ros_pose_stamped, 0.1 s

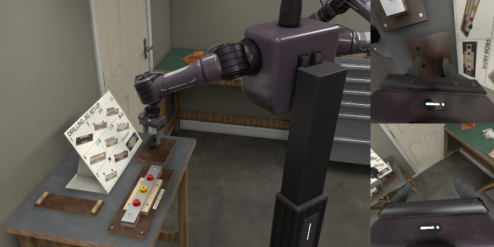R 362 -413 516, 72 24 -66, 26 -96 -7, 110. L 505 304 92, -4 8 -100, 89 45 0, 56. Base. Camera -833 950 968, 75 -46 -47, -53 -85 -1
right_pose: {position: {x: 0.3619, y: -0.4126, z: 0.5161}, orientation: {x: -0.904, y: -0.104, z: -0.405, w: 0.086}}
right_gripper: {position: 0.1100}
left_pose: {position: {x: 0.5049, y: 0.3042, z: 0.0916}, orientation: {x: -0.525, y: -0.850, z: -0.023, w: 0.040}}
left_gripper: {position: 0.0562}
base: {forward: 0.0000, left: 0.0000, turn_left: 0.000}

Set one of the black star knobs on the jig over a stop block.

right_pose: {position: {x: 0.3622, y: -0.4130, z: 0.5160}, orientation: {x: -0.904, y: -0.104, z: -0.405, w: 0.087}}
left_pose: {position: {x: 0.5457, y: 0.2765, z: 0.0909}, orientation: {x: -0.503, y: -0.864, z: -0.014, w: 0.020}}
